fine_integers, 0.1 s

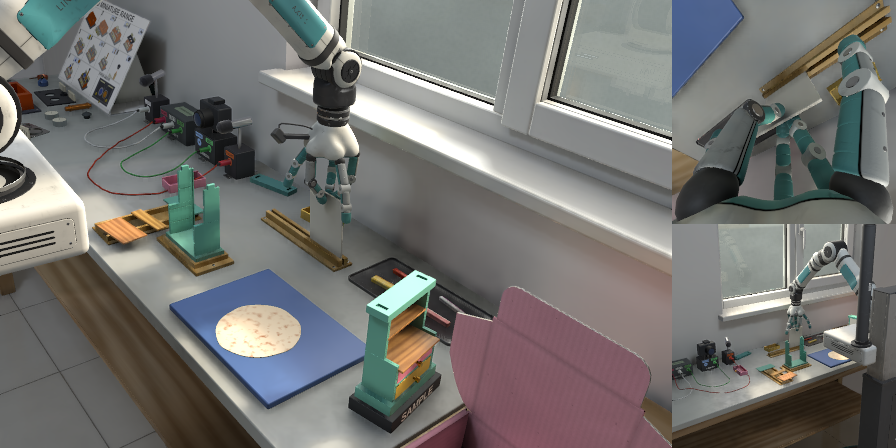R 656 26 909, 0 0 -100, 100 5 0, 4, tips 0 -12 147, 89 -29 146, 6 6 151, -7 8 147, -88 -28 145. Base. Camera -51 -873 1461, 56 68 -47, 80 -60 7
65648,2622,90899,21684,22698,6,429,0,-1182,14722,8931,-2899,14561,570,599,15101,-712,750,14737,-8799,-2836,14529,0,0,0

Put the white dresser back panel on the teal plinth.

65524,2738,92897,21689,22708,-10,0,0,-992,14592,8831,-2899,14561,241,309,14847,-522,753,14680,-8629,-2809,14605,-7,-1,0
